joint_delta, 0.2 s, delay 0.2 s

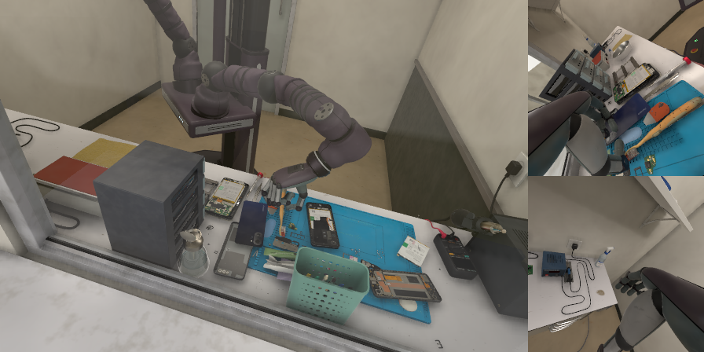R joints -23 30 30 52 126 -86 -143, 561 57 1160, 0 0 -100, 100 0 0, 114, tips 15 -24 137, 21 109 141, 4 109 141, -13 110 136, -28 111 118. L joints -74 -55 -93 31 -34 100 -104, 147 853 814, 13 12 -98, -82 58 -4, 4, tips 16 -27 122, 17 -57 122, 6 -35 80, -9 -32 70, -22 -32 63. Torso joints 350. Camera 524 1289 1347, -46 -65 -60, -86 49 12

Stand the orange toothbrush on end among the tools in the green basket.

R498501500494500497497500 L496464467503508473465501t501501500i500500500m500500500r500500500l500500499 T498
